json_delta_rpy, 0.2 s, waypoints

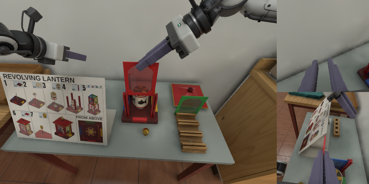R 477 -6 328, 3 73 -69, 100 -5 0, 2. L 616 254 277, 74 -28 -62, -35 -94 0, 24. Base. Head 0 47. Camera 150 0 551, 69 0 -73, 0 -100 0

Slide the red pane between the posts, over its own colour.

{"right": {"position": {"x": 0.0, "y": 0.0, "z": -11.5}, "grip": 0.00}, "head": {"pan": -0.1, "tilt": 0.0}}
